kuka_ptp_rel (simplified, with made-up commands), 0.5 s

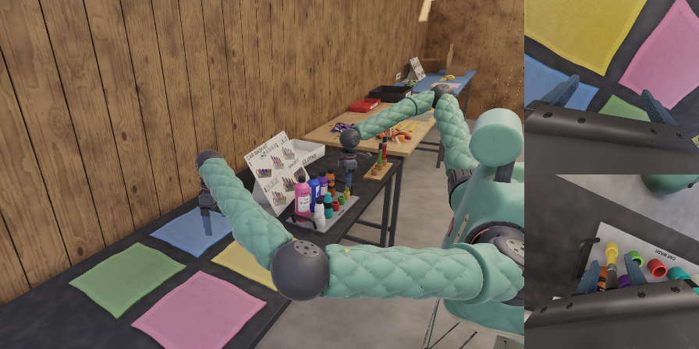R joints -7 115 9 132 109 -74 25, 522 -427 95, 0 0 -100, -31 95 0, 44. L joints 106 35 -93 82 102 -97 48, 888 175 183, 0 0 -100, 0 100 0, 110. Torso joints 453. Base. Camera 401 1067 774, 31 -87 -39, -95 -32 -5

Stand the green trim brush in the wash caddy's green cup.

R: PTP_REL {A1 4.86, A2 1.61, A3 2.85, A4 -2.53, A5 6.77, A6 -5.53, A7 -2.44}
